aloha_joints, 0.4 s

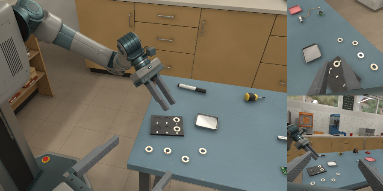R joints 37 45 -10 97 -63 63 -44, 666 -253 267, 37 93 -7, 92 -38 -7, 128. L joints 45 25 -33 121 -145 97 29, 674 120 111, 64 -27 -72, -38 -92 0, 32. Torso joints 673. Camera 755 -550 687, -20 76 -62, 97 25 0
[0.778, 0.435, -0.581, 2.119, -2.537, 1.693, 0.500, 0.25, 0.651, 0.794, -0.178, 1.701, -1.095, 1.095, -0.766, 1.00, 0.673]

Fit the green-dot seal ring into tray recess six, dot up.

done
